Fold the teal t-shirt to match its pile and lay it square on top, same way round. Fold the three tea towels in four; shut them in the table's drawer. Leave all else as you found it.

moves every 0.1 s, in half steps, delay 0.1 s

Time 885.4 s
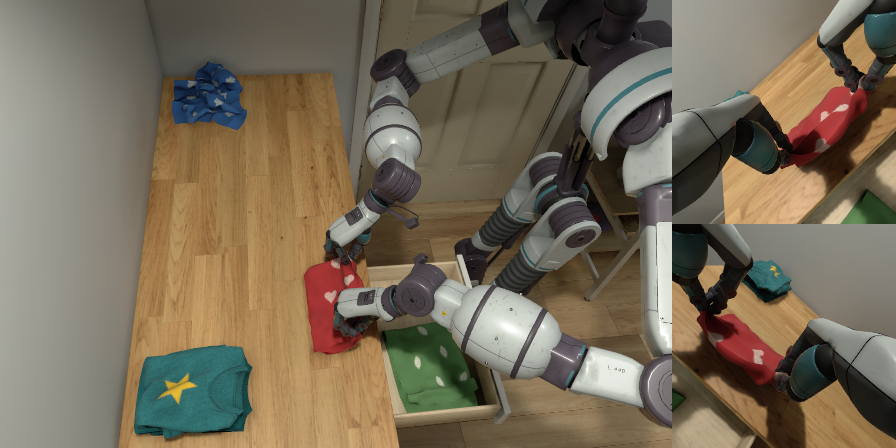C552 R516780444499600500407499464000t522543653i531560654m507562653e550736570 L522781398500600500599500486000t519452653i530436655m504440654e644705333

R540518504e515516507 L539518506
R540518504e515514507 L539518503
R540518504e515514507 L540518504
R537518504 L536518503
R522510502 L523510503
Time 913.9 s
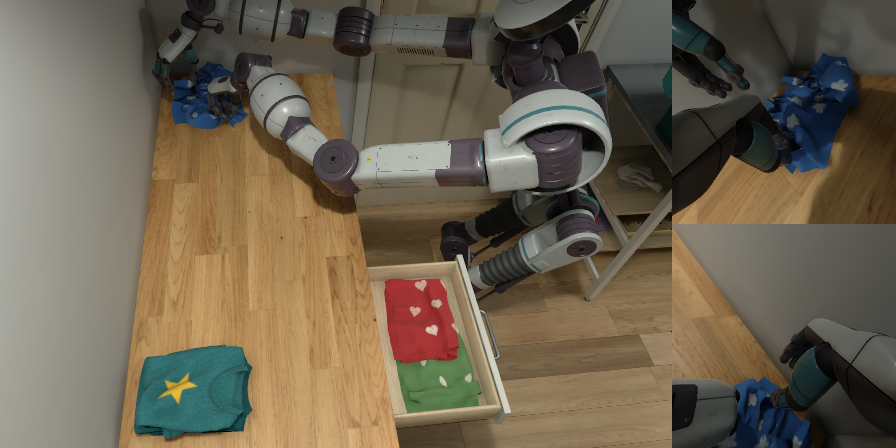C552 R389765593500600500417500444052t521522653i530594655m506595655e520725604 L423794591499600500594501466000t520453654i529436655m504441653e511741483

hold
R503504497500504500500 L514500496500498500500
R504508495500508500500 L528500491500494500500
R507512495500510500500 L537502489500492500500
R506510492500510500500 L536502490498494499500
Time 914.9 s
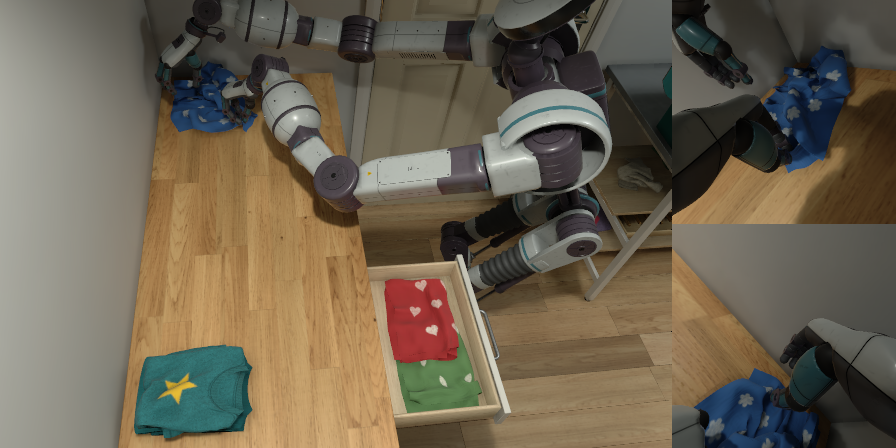C552 R391769591500600500411500455052t521522653i530594655m506595655e524733608 L435794587500600500597500474000t520453654i529436655m504441653e512747475

R505510494500510500500 L533502488500494500500
R506510492500512500500 L533502485498494499500
R509516492500512500500 L534504486498494499500
R509518495500510500500 L534504486
R508518496500510500500 L534506484498496499500
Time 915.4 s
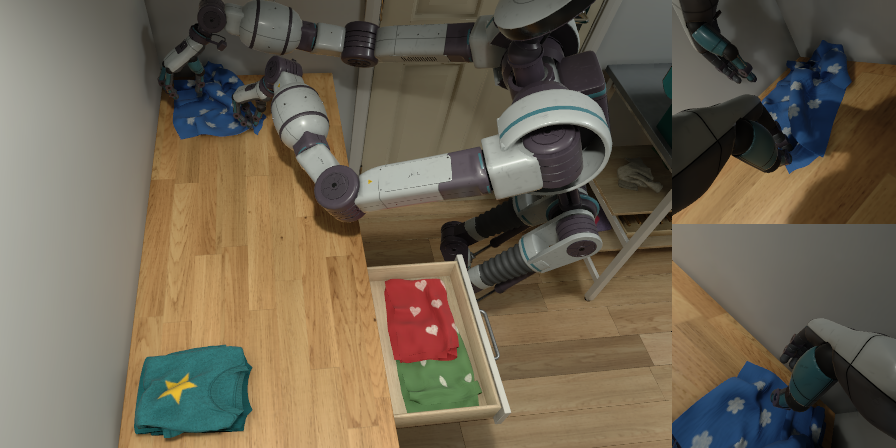C552 R393771589500600500407500463052t521522653i530594655m506595655e526738610 L443794584499600500598501479000t520453654i529436655m504441653e512750470

R508518493500512500500 L534504484498494499500
R508518491500512500500 L533504485
R508516491500512500500 L534506486501496498500e503510480
R508518493500512500500 L533506485500496500500
R508518493500512500500 L534504484498494499500
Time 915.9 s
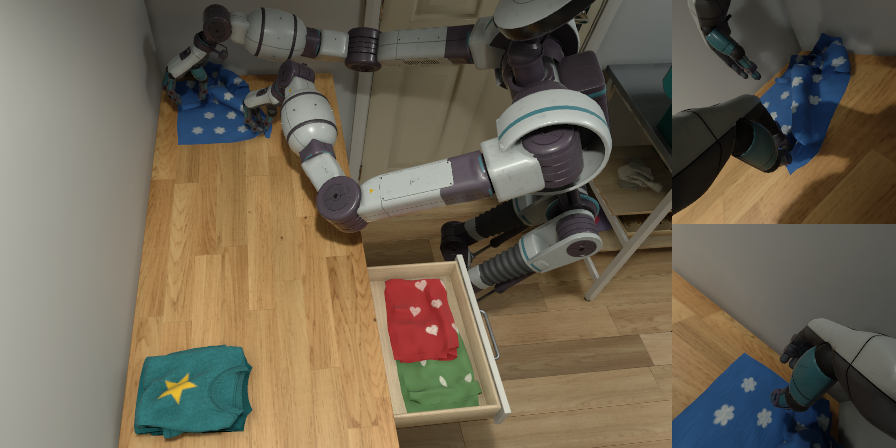C552 R395776588500600500404500473052t521522653i530594655m506595655e529744611 L453796580500600501599500483000t520453654i529436655m504441653e514753465

R508516493500510500500 L531502487498494499500
R505510497500506500500 L520502491
hold
hold
hold
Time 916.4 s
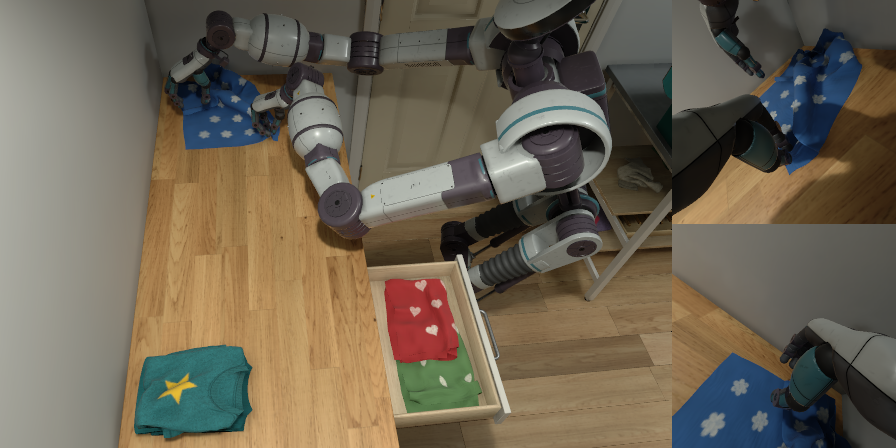C552 R396779587500600500402500479052t521522653i530594655m506595655e531748612 L458796577500600500599500486000t520453654i529436655m504441653e515756461

hold
R500500500
Re501494508
Re502480522
Re502468532
Re502462535
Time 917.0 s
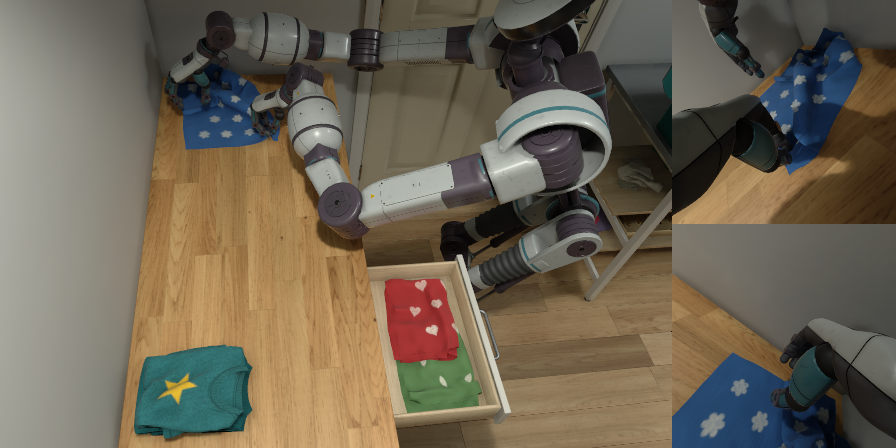C552 R396779587500600500402500479052t521522653i530594655m506595655e531746614 L458796577500600500599500486000t520453654i529436655m504441653e515756462

Re501462534
Re501460531
R500500500e500458528
Re499456527
Re500456526
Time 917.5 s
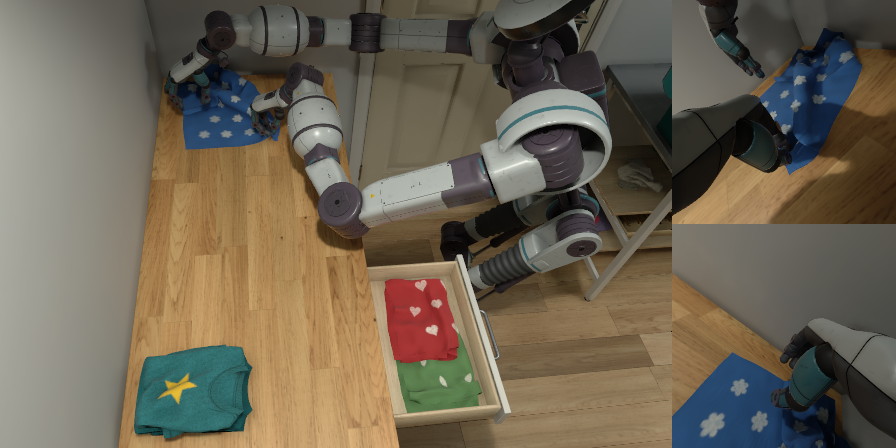C552 R396779587500600500402500479052t521522653i530594655m506595655e531736622 L458796577500600500599500486000t520453654i529436655m504441653e515755462

Re498456522
Re498454519
Re499458514
R500500500e496454512
R501502498e497456510
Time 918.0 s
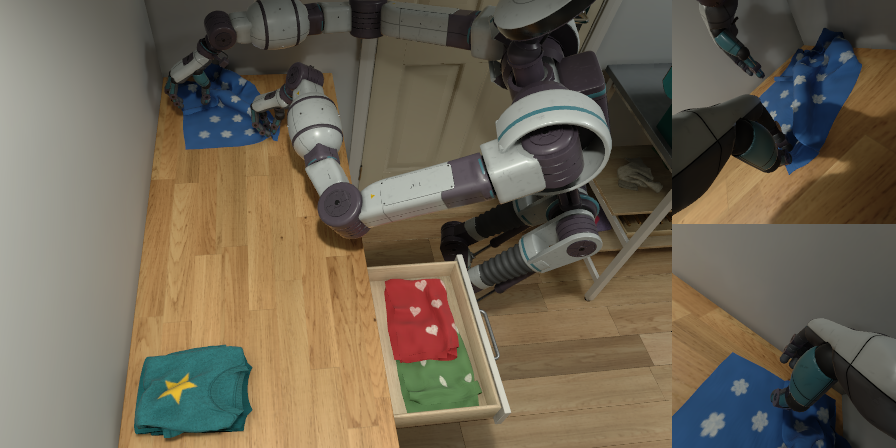C552 R396779587500600500402500479052t521522653i530594655m506595655e530724627 L458796577500600500599500486000t520453654i529436655m504441653e515756462

R505510481500502500500e496472505
R513518459500504500500e500498500
R515524446500504500500e497508495
R515522443500504500500
R515522443500504500500
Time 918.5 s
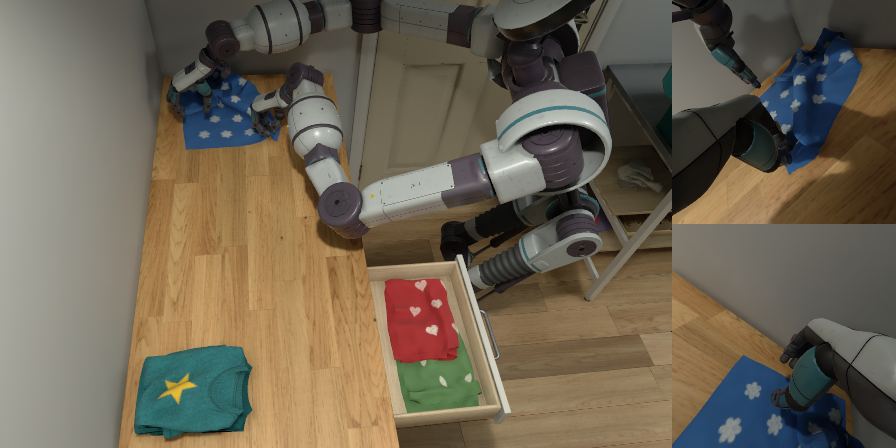C552 R399783579500600500402500481052t521522653i530594655m506595655e530719628 L458796577500600500599500486000t520453654i529436655m504441653e515756462

R515524446
R515524446500504500500
R515526450
R509530466
R503538487
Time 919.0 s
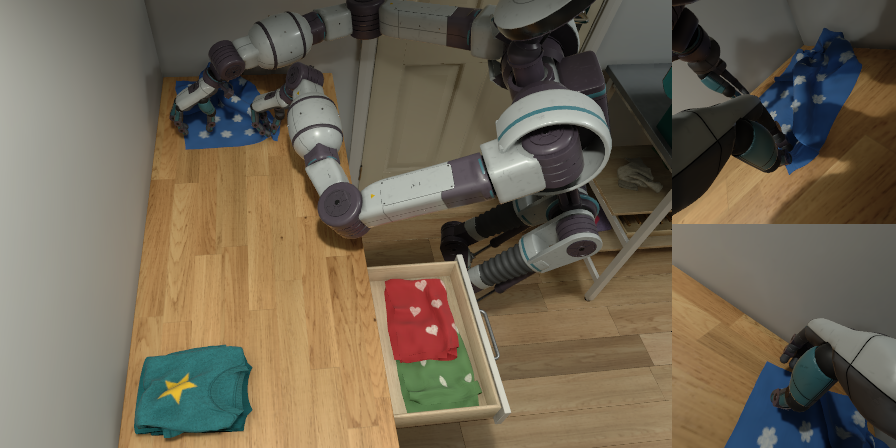C552 R402789565500600500401500484052t521522653i530594655m506595655e529723625 L458796577500600500599500486000t520453654i529436655m504441653e515756462

R501542498
R502542501e501514496
R499526502
hold
hold
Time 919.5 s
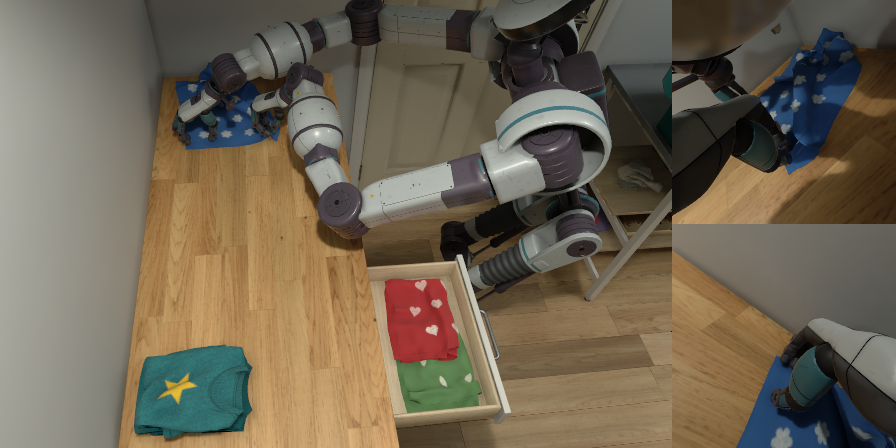C552 R402797565500600500401500484052t521522653i530594655m506595655e529727623 L458796577500600500599500486000t520453654i529436655m504441653e515756462

hold
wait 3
R500498500
hold
hold
hold
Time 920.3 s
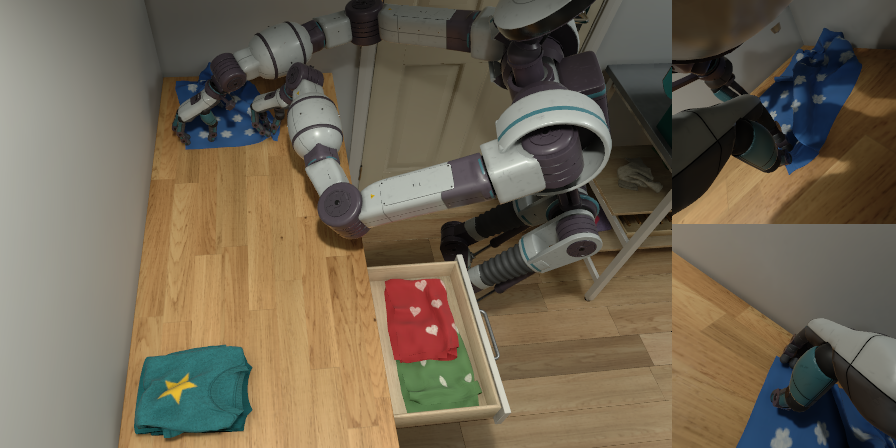C552 R402797565500600500401500484052t521522653i530594655m506595655e529726623 L458796577500600500599500486000t520453654i529436655m504441653e515756462

hold
R500504500
R500506500
R501508498
R501506498
R500506500
R500506500
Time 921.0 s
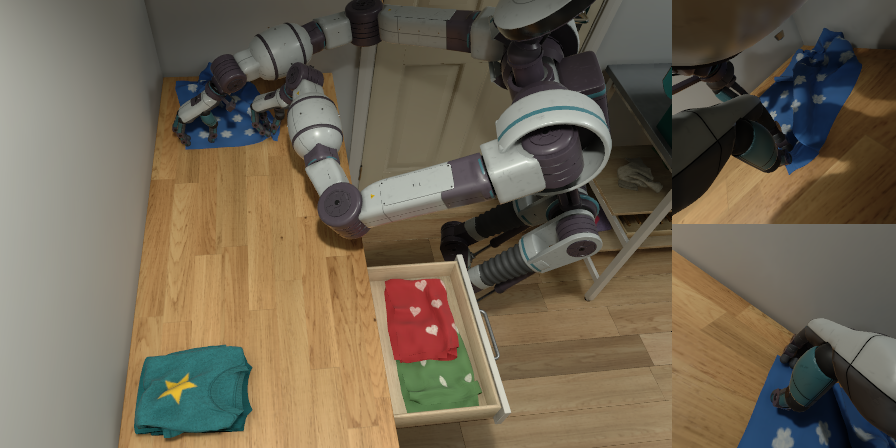C552 R403798565500600500401500484052t521522653i530594655m506595655e529727623 L458796577500600500599500486000t520453654i529436655m504441653e515756462

R500508500e500494500
R500510500m499500500
hold
R502508501
hold
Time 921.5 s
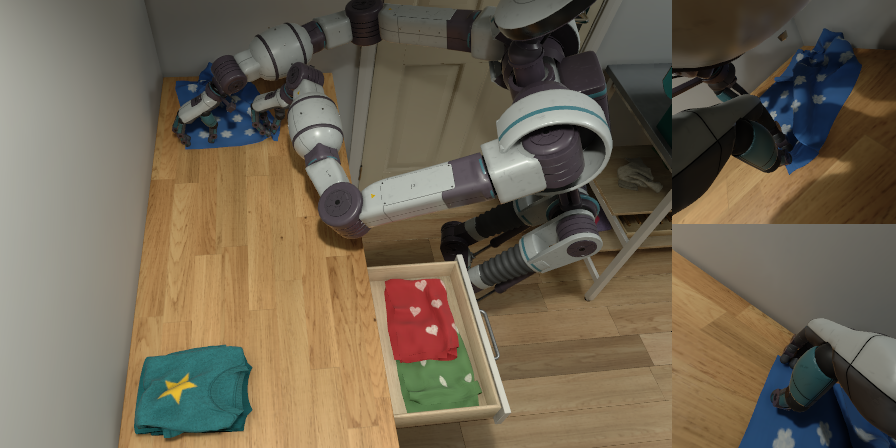C552 R402799565499600500401499484051t521522653i530594655m506594654e529726623 L458796577500600500599500486000t520453654i529436655m504441653e515756462

hold
hold
R500508500t500499500
Rm501500500
hold
Ri501501500
hold
Rt501499500
hold
hold
Rm499500500
L497502500
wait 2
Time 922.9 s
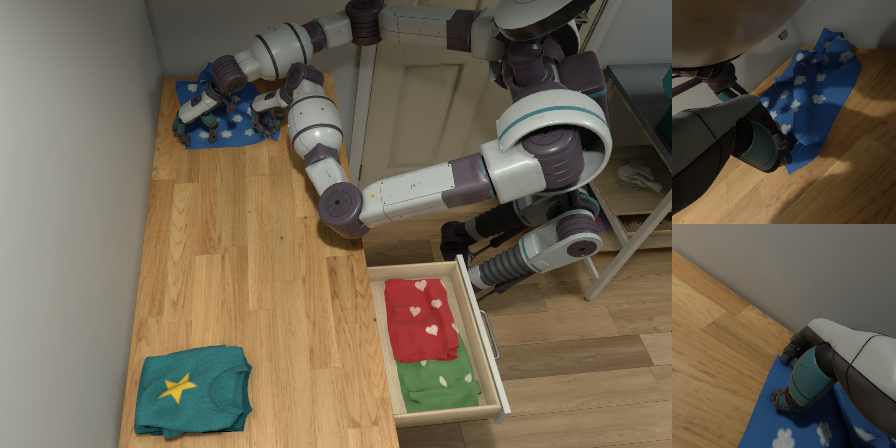C552 R402799565499600500401499484052t522522653i530594654m506594654e529726623 L458796577500600500599500486000t520453654i529436655m504441653e515756462

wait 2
Ri500501501 L491500495500512500500
L483498492500524500500
Rt499500500 L477498487501530498500
Rt499500500 L478498490501528498500e494484469
L485500493503518500500
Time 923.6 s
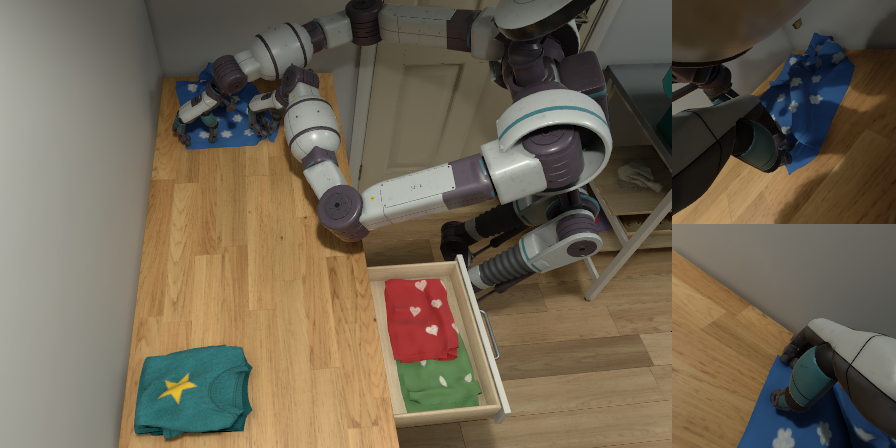C552 R402798565499600500401499484052t522521653i530594655m505594654e529726623 L455796576500600500596500473000t520453654i529436655m504441653e514754458

Ri500502500
L500502500
hold
Ri500502500
hold
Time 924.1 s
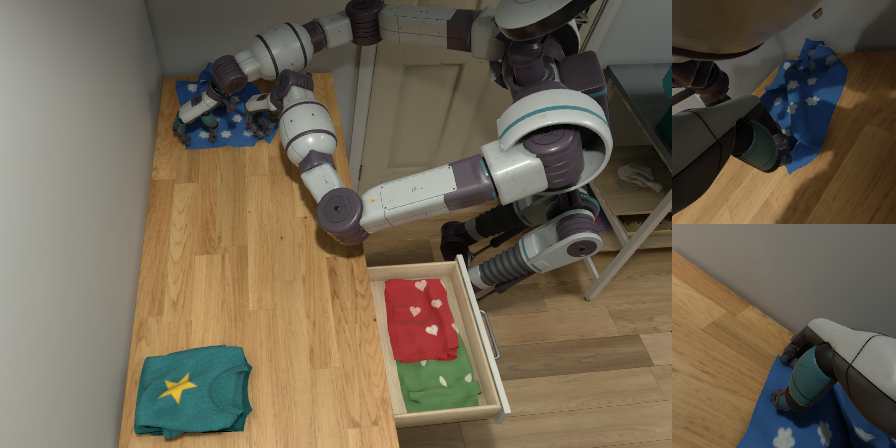C552 R402799564499600500401499484052t521521653i530594655m505594654e529726623 L453796575500600501594500466000t520453654i529436655m504441653e514753455

Rt500504500i500497500m500497500
Rt500505500i500495500m500495500
hold
Rt500504500i500495500m500495500
Rt500504500i500495500m500495500
Rt500504500i500495500m500495500
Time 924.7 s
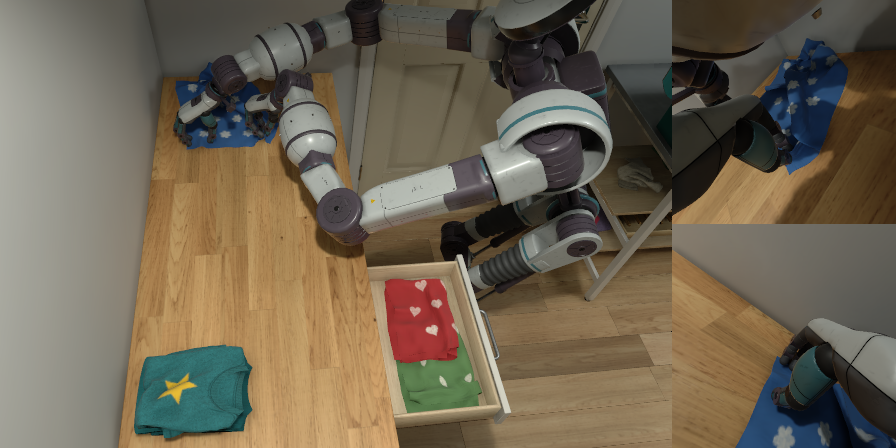C552 R402798564499600500401499484044t521525653i529590655m505589654e529726623 L453796575500600501594500466000t520453654i529436655m504441653e514753455

Rt500505500i500495500m500495500
Rt500505500i500495500m500495500
Rt500505500i500495500m500495500
Rt500505500i501495500m500495500
Rt500506500i501495500m500495500
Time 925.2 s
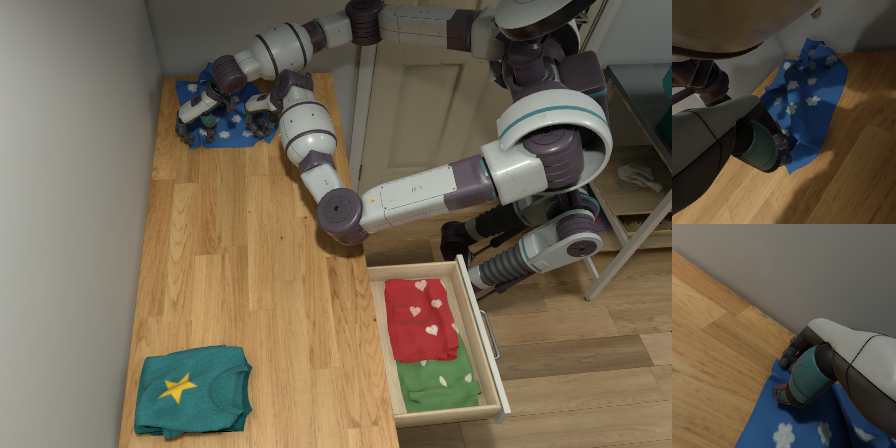C552 R402798564499600500401499484030t521531654i529583655m505580654e529726623 L453796575500600501594500466000t520453654i529436655m504441653e514753455

Rt500506500i500495500m500495500
Rt500506500i500495500m500495500
R500508500t500507500i500495500m500495500
Rt500507499i500494500m500495500
R499508502t500508499i500494500m500495500
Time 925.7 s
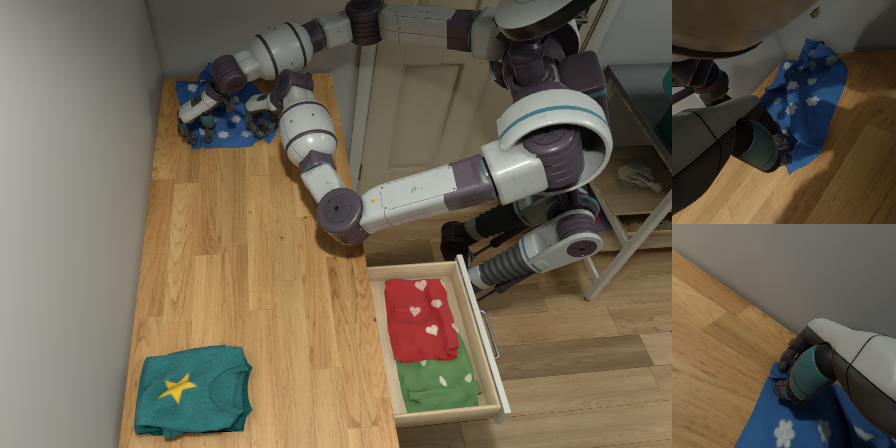C552 R403798564500600500401500484017t521537654i530576655m505573655e529726623 L454796575500600501594500466000t520453654i529436655m504441653e514753455

Rt500508499i500494500m500494500
Ri500494500m500494500
Rt500505500i500494500m500494500
Rt501506499i500492499m500494499
Rt501506500i500497499
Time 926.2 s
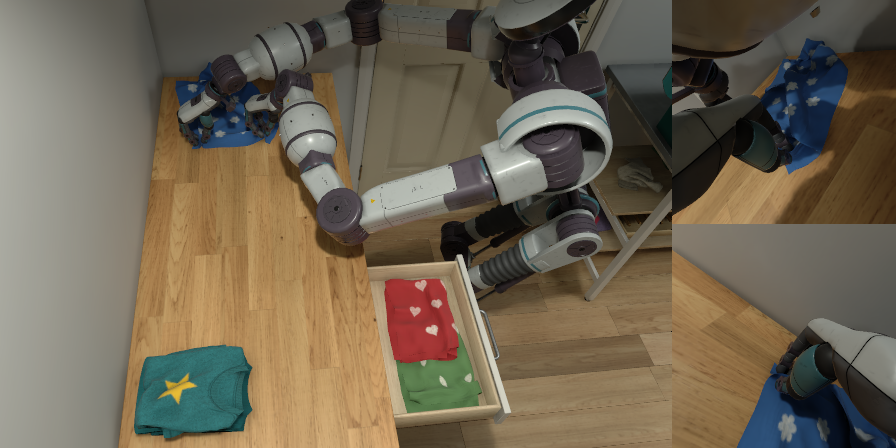C552 R402798564499600500401499484003t521544654i530570656m505565655e529726623 L453796575500600501594500466000t520453654i529436655m504441653e514753455

Rt501508497i500492497
Rt503522493i499484494m501493497
Rt505533486i499478490m502489494
R500506500t505537484i498477489m502487493
hold
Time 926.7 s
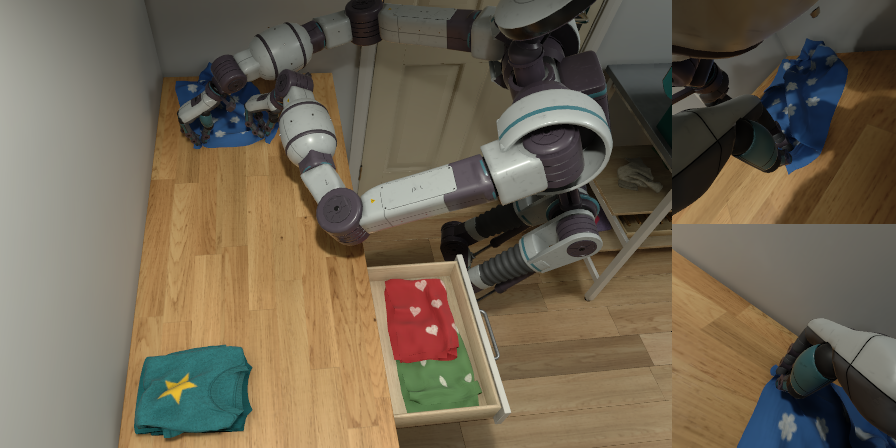C552 R402798565500600500401500484000t520546653i527564654m506563655e529726623 L453796575500600501594500466000t520453654i529436655m504441653e514753455

hold
R500508500
Ri497479490
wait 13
R500490500 L501486498498498499500
R500470500500500503500 L503472497499496502500
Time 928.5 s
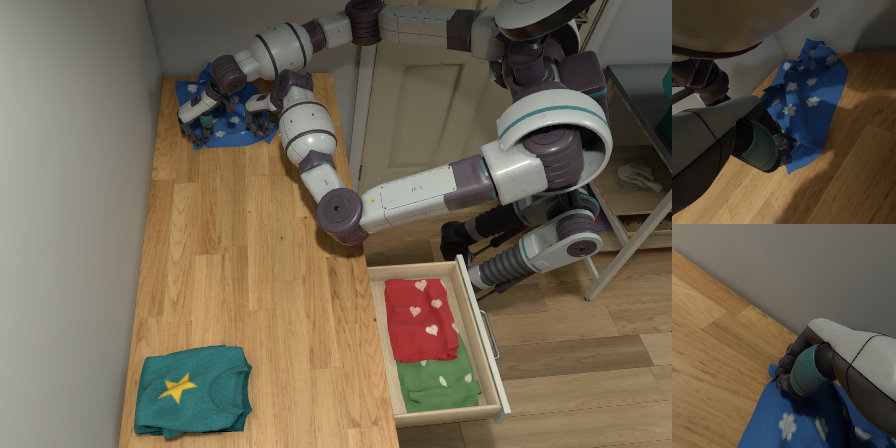C552 R402798564500600500401500484000t520546653i531562654m508563655e529726623 L453796575500600501594500466000t520453654i529436655m504441653e514753455

R498454499500498503500 L504460498499496502500
R500450500 L507462498499496502500
R500450497500498500500 L505460497500496500500
R501452498500498500500 L504464495500494500500e490482500
R500452497499498502500e500474510 L503462497499494502500e490480500
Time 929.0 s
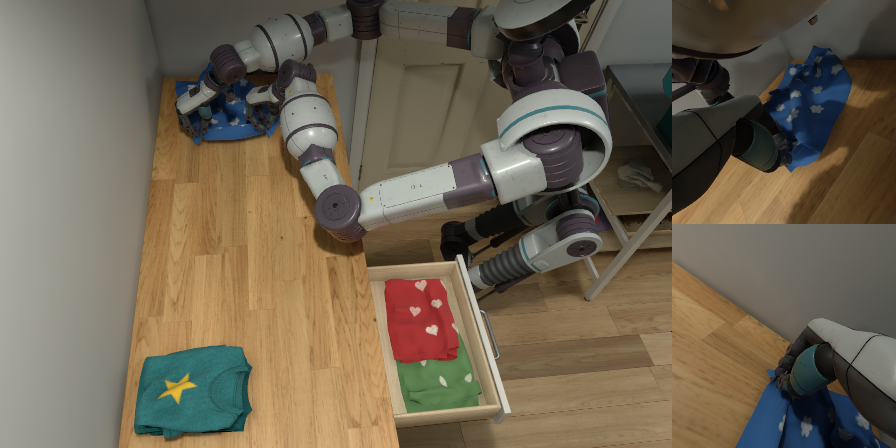C552 R403788564499600500401499483000t520546653i530562654m508563655e529722625 L454787574499600500595501469000t520453654i529436655m504441653e513750455

R498454499499498502500 L504464498499496502500e492482501
R500470500 L504476498
L501492498
R500502500
hold
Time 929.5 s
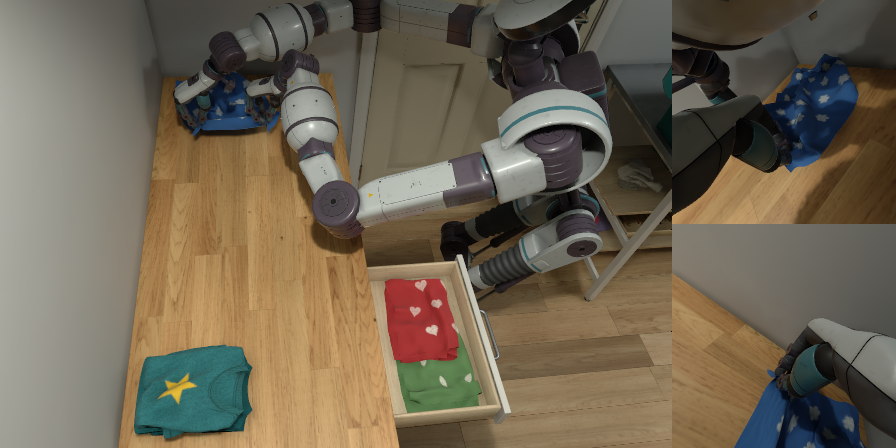C552 R403780564498600500402498482000t520546653i530562654m508563655e529718627 L455780574498600500596502472000t520453654i529436655m504441653e511747455

hold
hold
hold
hold
hold
